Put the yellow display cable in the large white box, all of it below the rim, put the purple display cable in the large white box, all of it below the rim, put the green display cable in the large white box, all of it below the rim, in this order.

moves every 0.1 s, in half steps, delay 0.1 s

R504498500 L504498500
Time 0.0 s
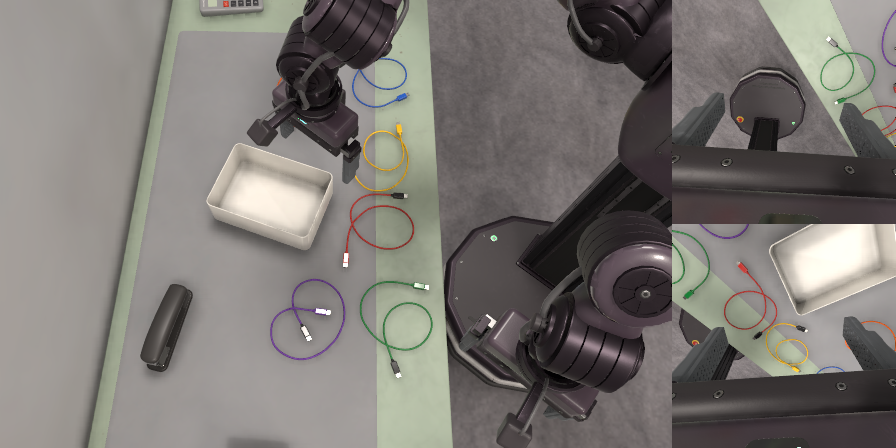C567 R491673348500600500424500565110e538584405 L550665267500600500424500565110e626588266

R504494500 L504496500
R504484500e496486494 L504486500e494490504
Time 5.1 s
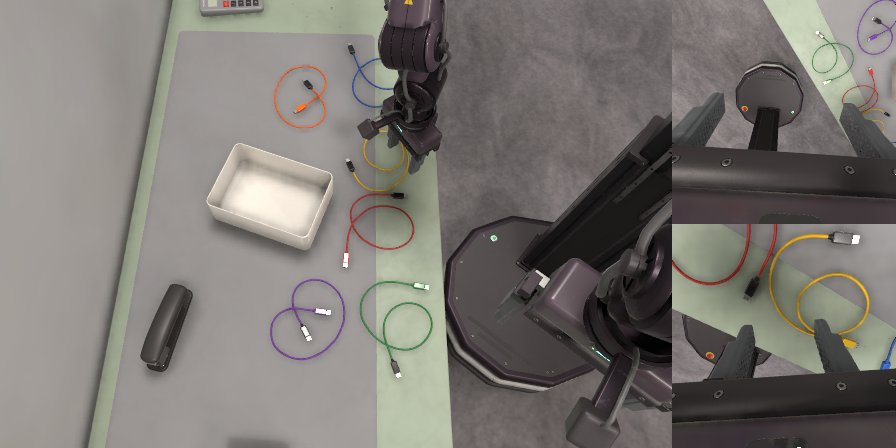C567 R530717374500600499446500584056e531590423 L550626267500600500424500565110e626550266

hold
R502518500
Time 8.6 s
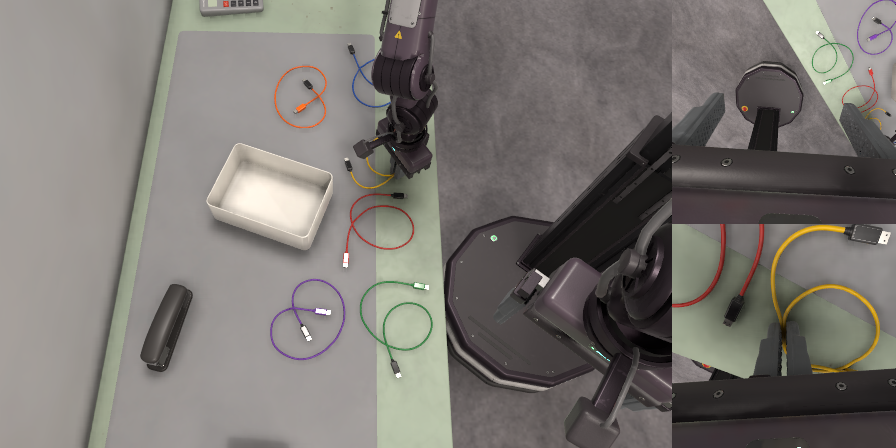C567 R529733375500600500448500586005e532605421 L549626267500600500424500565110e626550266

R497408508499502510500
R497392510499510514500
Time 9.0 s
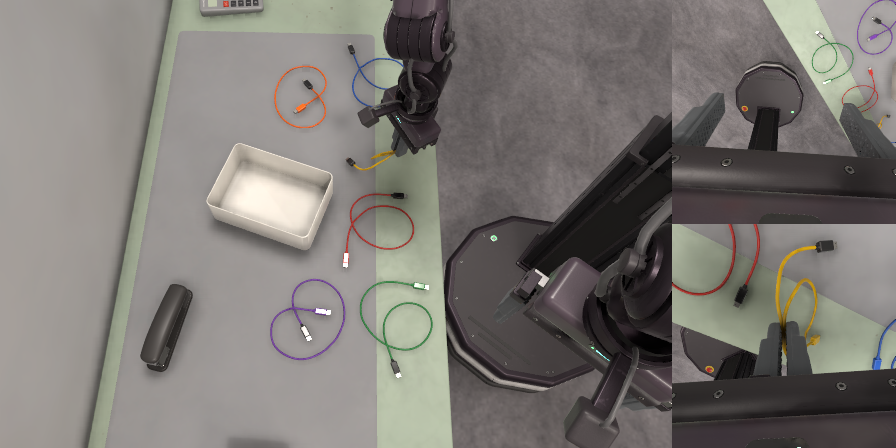C567 R527712376491600500453496588005e532585422 L550626267500600500424500565110e626550266

R481384507495526518500
R458396499493528517500
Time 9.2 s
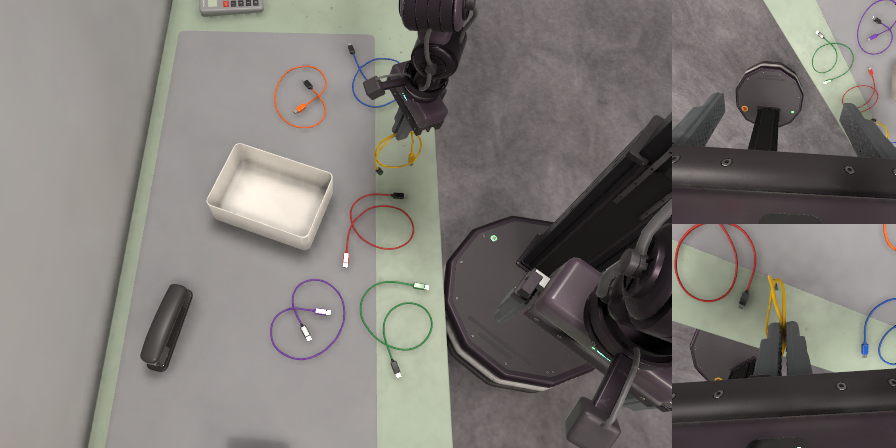C567 R526699377484599499461495592004e534571421 L550626267500600500424500565110e626550266

R433412491493530517500
R411434483493530511500
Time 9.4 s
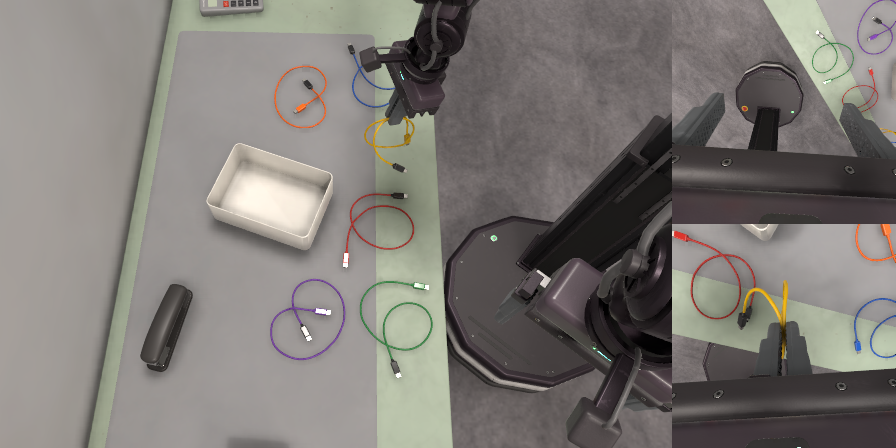C567 R520688377477597498472495596004e539559421 L550626267500600500424500565110e626550266

R395454478491530507500
R390472473492530503500
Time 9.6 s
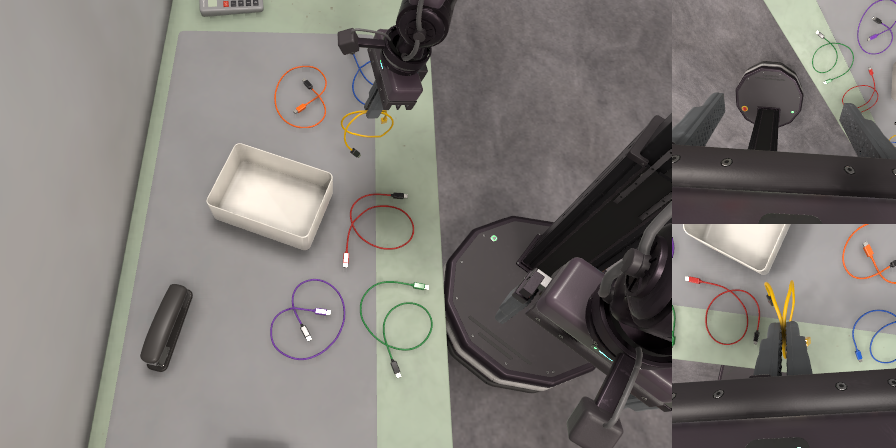C567 R510682374474596498484497599004e541556421 L550626267500600500424500565110e626550266

R388484469492530501500
R396492472492526499500
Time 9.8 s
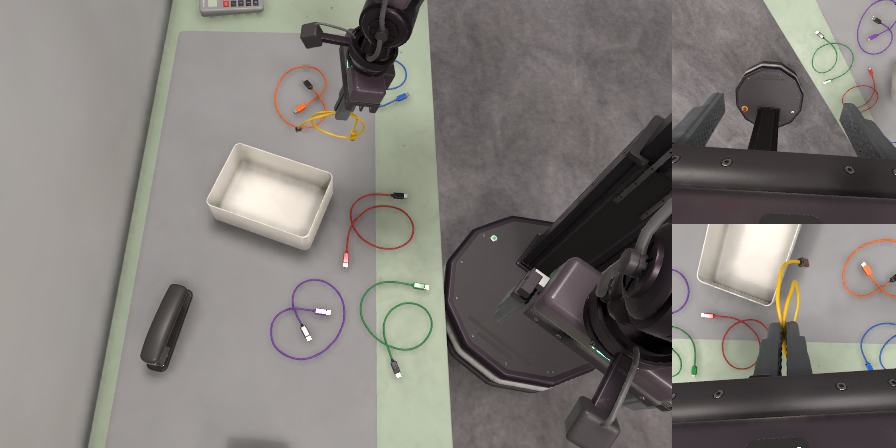C567 R497679371473596498495501600004e540559422 L550626267500600500424500565110e625550266

R406494474494522502500
R420496476496516502500
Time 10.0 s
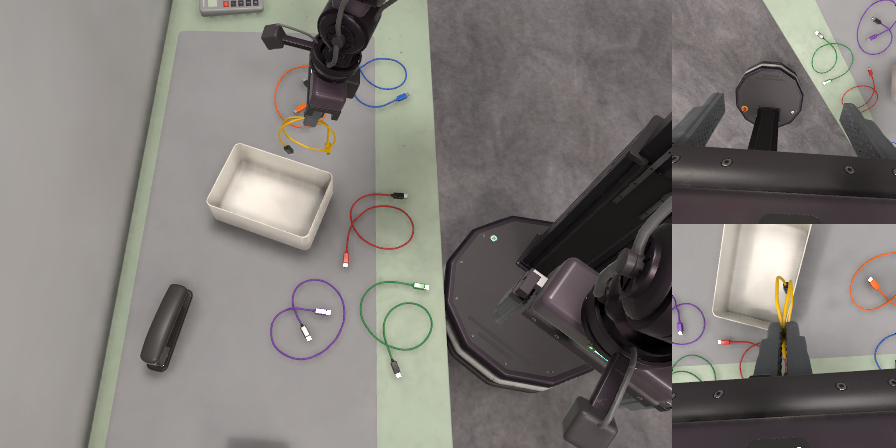C567 R485679368473596498505504600004e536567422 L549626267500600500424500565110e626550266

R435498481498512502500
R453498488498510502500
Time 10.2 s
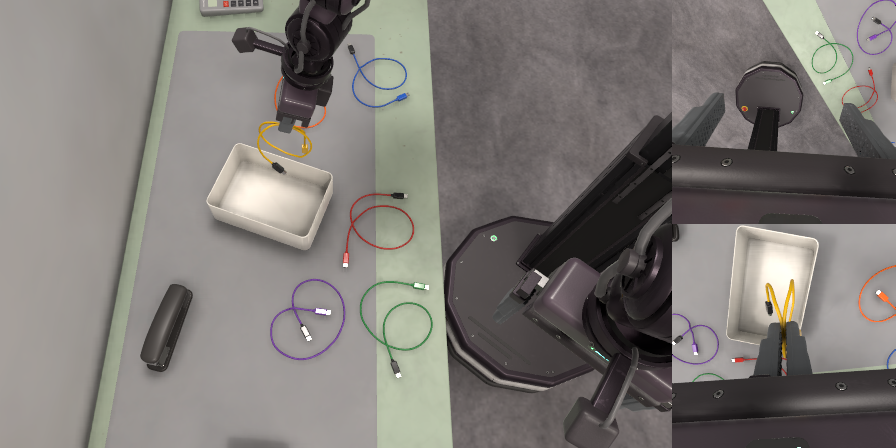C567 R476679365473596498510505599004e533575422 L549626267500600500424500565110e626550266

R470498494
R488496497500502500500
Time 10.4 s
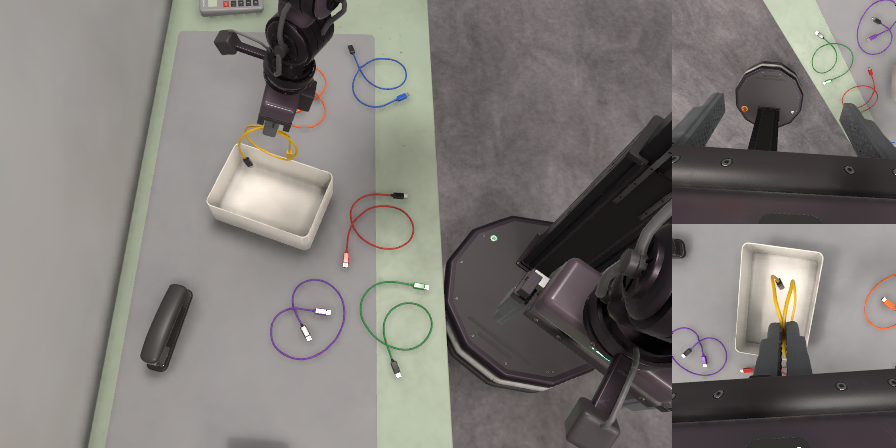C567 R471679364473596498514506599004e531583422 L550626267500600500424500565110e626550266

R500496500
hold
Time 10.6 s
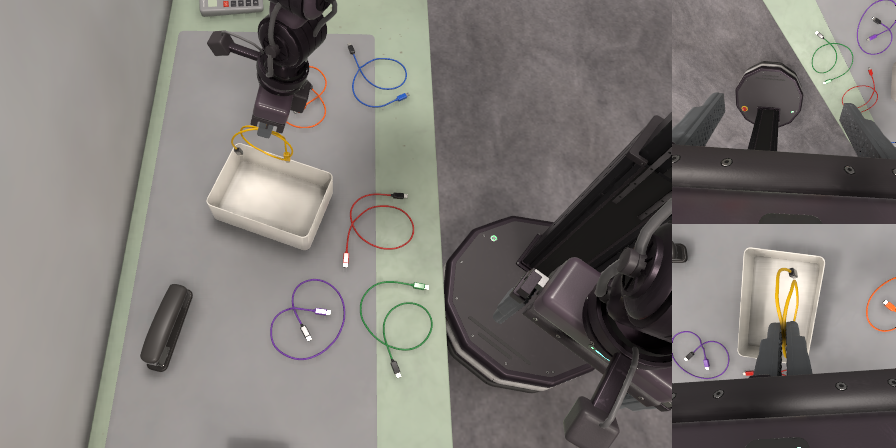C567 R470679363473596498514506599004e531587421 L549626267500600500424500565110e626550266

hold
hold
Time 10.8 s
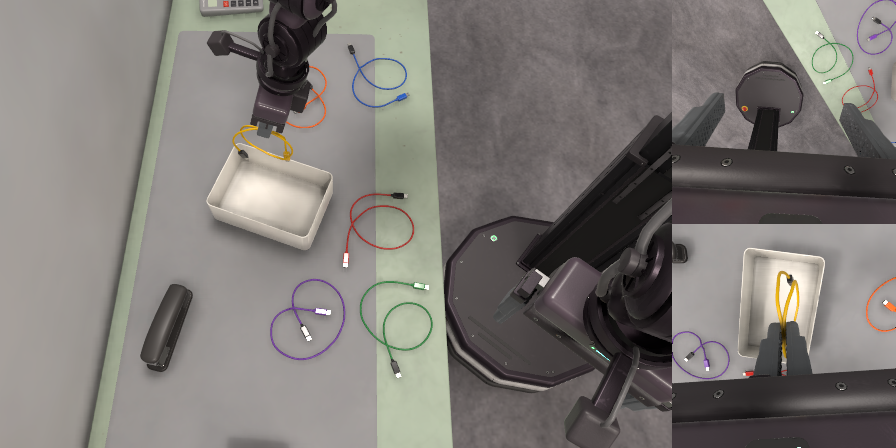C567 R470679363473596498514506599004e531587421 L550626267500600500424500565110e626550266

hold
R506498504
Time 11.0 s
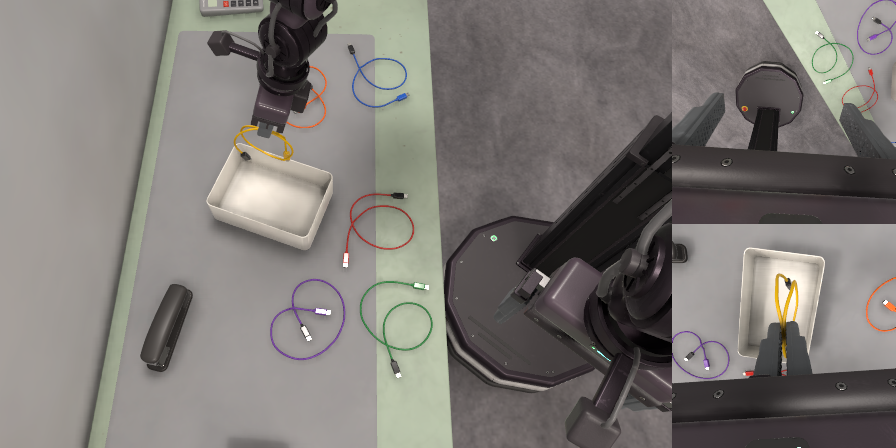C567 R470679363473596498514506599004e531587421 L550626267500600500424500565110e626550266

R508498505
hold
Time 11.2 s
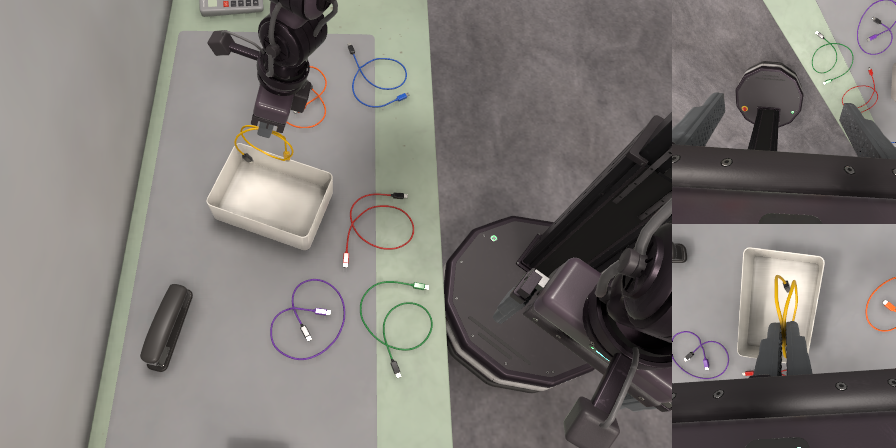C567 R470679364473596498514506599004e531586421 L549626267500600500424500565110e626550266

hold
hold
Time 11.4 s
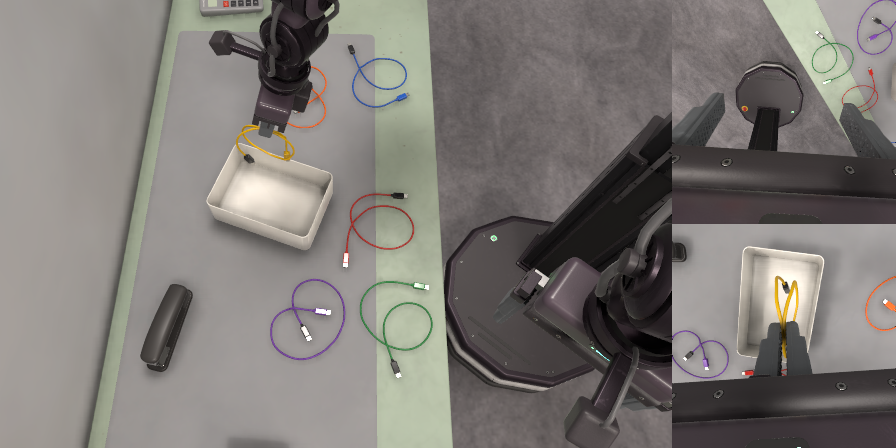C567 R470679364473596498514506599004e531586421 L550626267500600500424500565110e626550266

hold
hold
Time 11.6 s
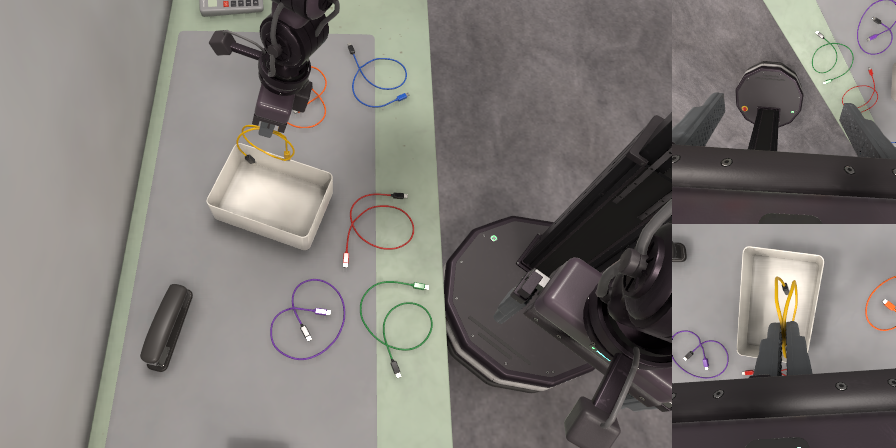C567 R470679364473596498514506599004e531586421 L550626267500600500424500565110e626550266

hold
hold
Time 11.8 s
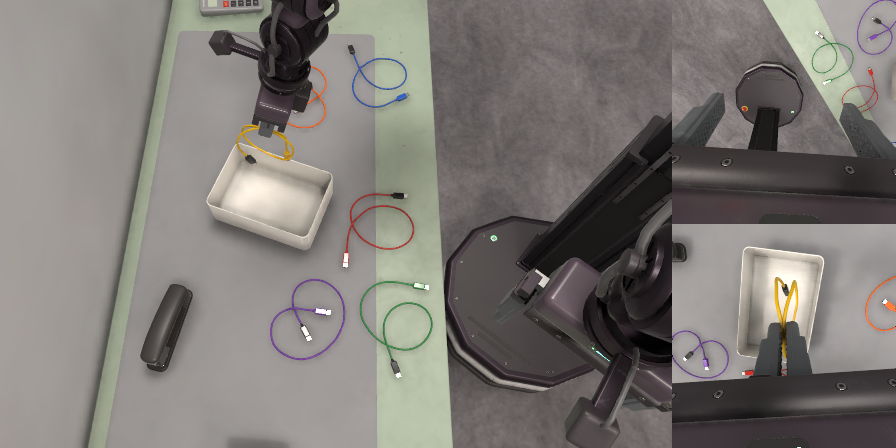C567 R470679364473596498514506599004e531586421 L550626267500600500424500565110e626550266

R504524502
R504552502500500498500
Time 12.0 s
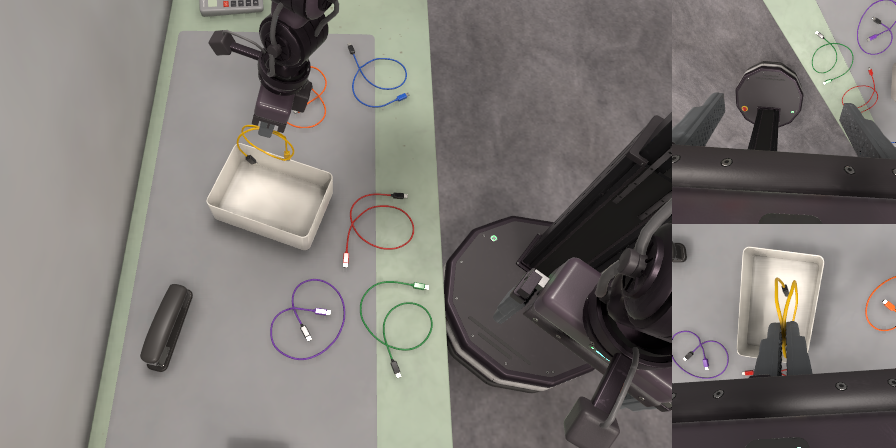C567 R470680364473596498514506599004e531586421 L550626267500600500424500565110e626550266

R506580502500500496500
R504594502500500494500
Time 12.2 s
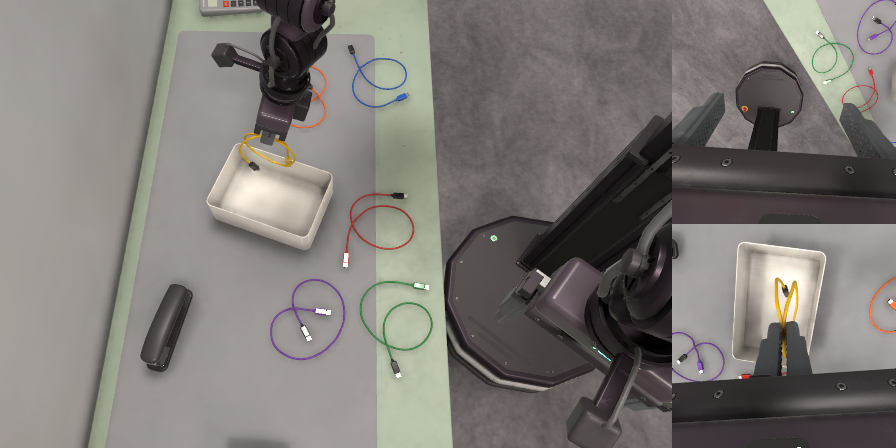C567 R470690364475597498514506599004e530595421 L550626267500600500424500565110e626550266

R510600499498500494500
R515596491498500494500
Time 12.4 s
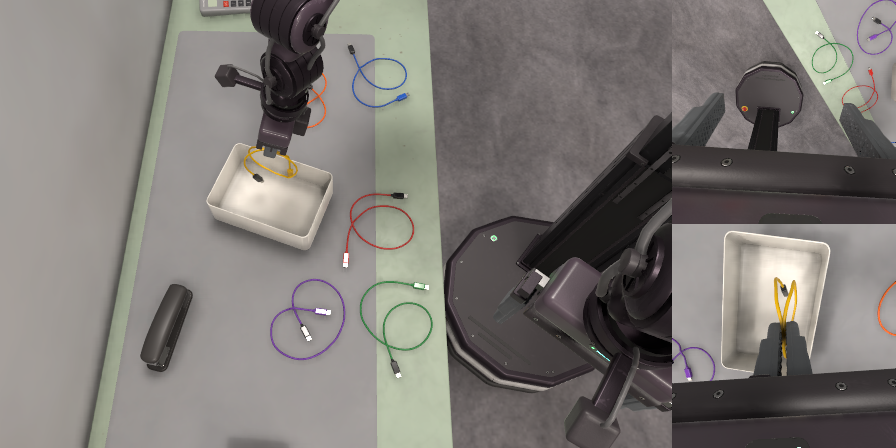C567 R470699364477597498514505599004e530600420 L549626267500600500424500565110e626550266

R510590475500500496500
R502584456500500496500
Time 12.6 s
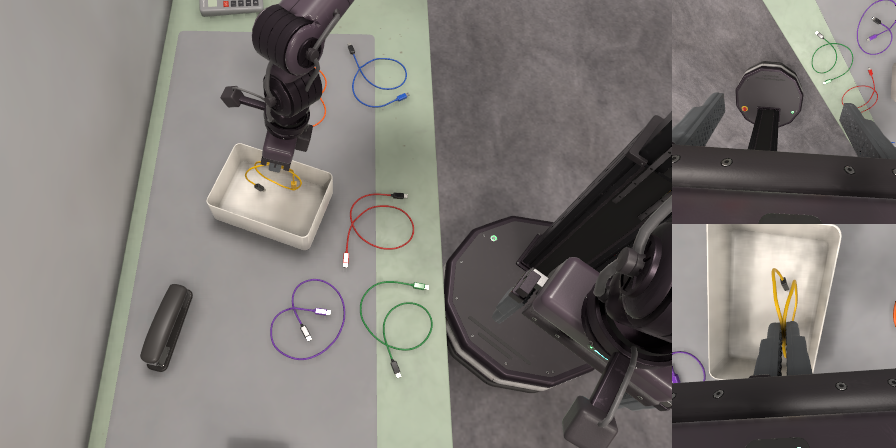C567 R472710363480598498514506599004e531609418 L549626268500600500424500565110e626550266

R498574450
R498564454
